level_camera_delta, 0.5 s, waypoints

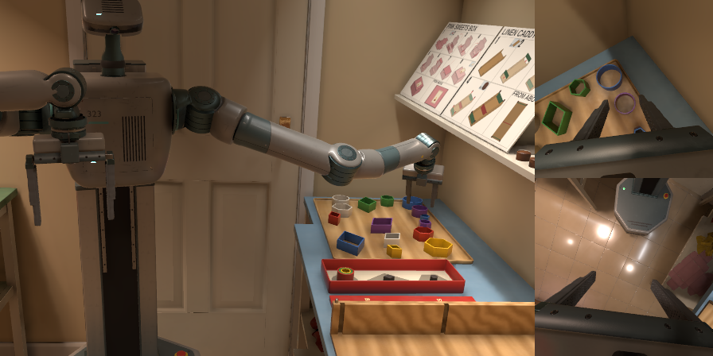R -375 420 1045, 0 100 0, 95 0 32, 128. L 559 633 1821, 16 87 46, 94 1 -35, 69. Base. Camera 694, 1 30 95, 100 -4 0

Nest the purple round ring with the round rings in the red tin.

R500500500 L503530504501501499500 B500500500
